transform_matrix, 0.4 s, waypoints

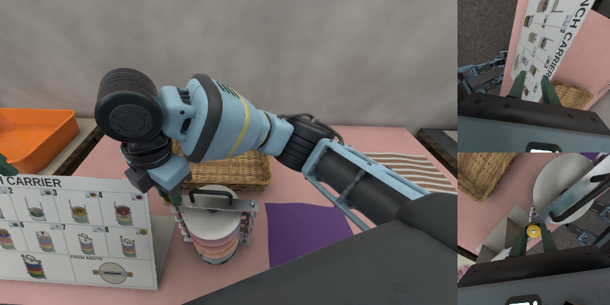R 385 29 1044, 0 1 -100, -79 -61 -1, 27. L 440 279 1131, 0 0 -100, 97 -25 0, 32. Base. Head -18 46. Camera 162 -25 1370, 66 -22 -72, -31 -95 0
right matrix: 0.614 -0.789 0.003 0.385 -0.789 -0.614 0.006 0.029 -0.003 -0.006 -1.000 1.044; gripper: 0.027
left matrix: 0.245 0.970 -0.003 0.440 0.970 -0.245 -0.001 0.279 -0.002 -0.003 -1.000 1.131; gripper: 0.032
base: 0.000 0.000 0.000
head: -0.316 0.800

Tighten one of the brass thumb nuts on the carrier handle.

right matrix: 0.483 -0.876 0.004 0.385 -0.876 -0.483 0.006 0.030 -0.003 -0.006 -1.000 1.044; gripper: 0.025
left matrix: 0.245 0.970 -0.003 0.440 0.970 -0.245 -0.001 0.279 -0.002 -0.002 -1.000 1.131
